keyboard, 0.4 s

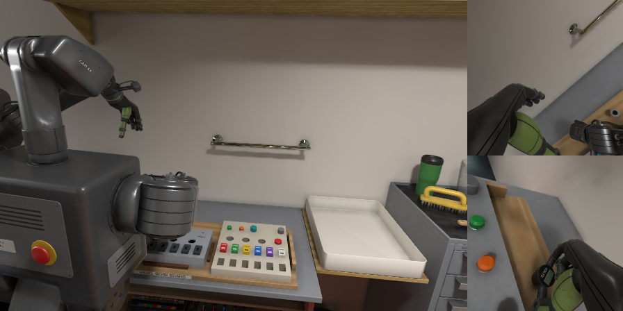R -395 642 1064, 1 100 0, -56 0 83, 18, tips 17 23 107, 17 69 108, 6 44 64, -10 41 58, -22 40 52. L -367 254 1027, 0 100 0, -22 0 -98, 96, tips 15 12 123, 21 -106 124, 4 -106 125, -13 -107 122, -28 -104 102. Base. Camera 681, 1 31 95, 100 -3 0

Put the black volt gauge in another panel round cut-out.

R> d17 r45 s15 q6 x15 ring 0 1 -1 little 0 1 -1
